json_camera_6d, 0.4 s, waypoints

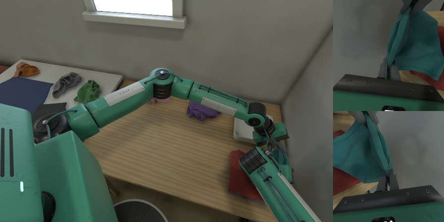R 424 252 628, 74 47 48, 61 -19 -77, 7. L 462 158 704, 65 70 30, -70 40 60, 8. Base. Camera 871, -5 -64 -77
{"right": {"position": [0.424, 0.252, 0.628], "rotation": [0.266, -0.863, 0.430, 0.614, -0.192, -0.766], "gripper": 0.007}, "left": {"position": [0.462, 0.158, 0.704], "rotation": [-0.296, 0.596, -0.747, -0.696, 0.401, 0.596], "gripper": 0.008}, "base": [0.000, 0.000, 0.000]}

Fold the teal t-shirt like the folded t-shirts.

{"right": {"position": [0.439, 0.259, 0.636], "rotation": [0.266, -0.863, 0.429, 0.562, -0.223, -0.796], "gripper": 0.006}, "left": {"position": [0.477, 0.165, 0.711], "rotation": [-0.291, 0.598, -0.747, -0.651, 0.448, 0.612], "gripper": 0.005}, "base": [0.000, 0.000, 0.000]}
